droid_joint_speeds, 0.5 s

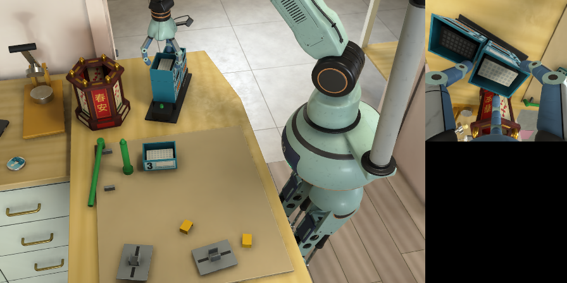R joints 37 32 89 3 55 -108, 434 -332 180, 0 0 -100, 36 93 0, 93, tips 0 -54 146, 47 28 147, -47 27 147. Torso joints 316. Base. Camera 523 940 1046, -14 -70 -70, -98 19 1

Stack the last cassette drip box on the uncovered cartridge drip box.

[-0.36, -0.24, 0.26, -0.03, -0.03, 1.25, 0.33, 0.000, -0.003, 0.000, 0.003, 0.000, 0.000, -0.002, 0.001, 0.000, 0.000, 0.000, 0.000, 0.000]
